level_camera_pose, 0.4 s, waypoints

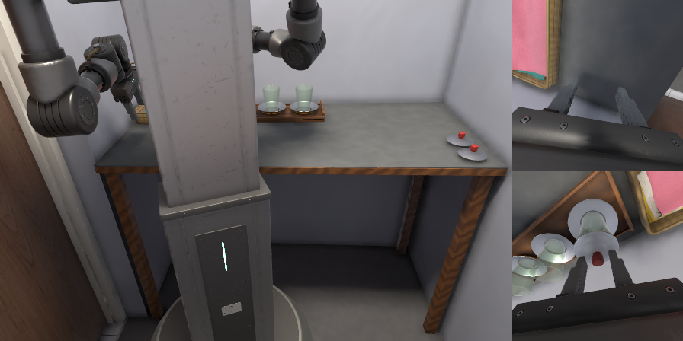R -88 373 1246, 16 93 34, -90 -1 43, 36. L -395 380 1026, 3 94 34, -9 34 -94, 61. Base. Camera 511, -3 52 85, 100 5 0
R478593562516593534410499543036 L401595506503594534491534406061 B500500500

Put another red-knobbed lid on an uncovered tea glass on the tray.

R481586557516593534411499545036
